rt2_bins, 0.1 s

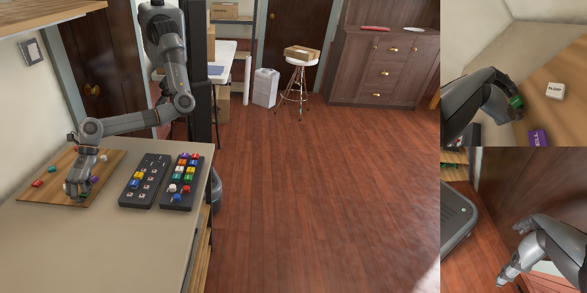R 28 -368 568, -25 1 -97, 97 0 -25, 96, tips 17 -13 122, 29 106 123, 6 107 125, -18 107 121. L 471 582 825, 2 3 -100, -51 -86 -4, 36, tips 17 -21 123, 26 -73 124, 6 -74 125, -13 -40 67. Base. Camera 271 1337 1468, -30 -76 -58, -93 36 1

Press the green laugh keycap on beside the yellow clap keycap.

0 128 128 128 128 128 128 0 128 128 128 128 128 128 128 128 128 128 128 128 128 128 128 128 128 128 204 128 128 128 128 127 128 128 127 128 128 128 128 128 128 128
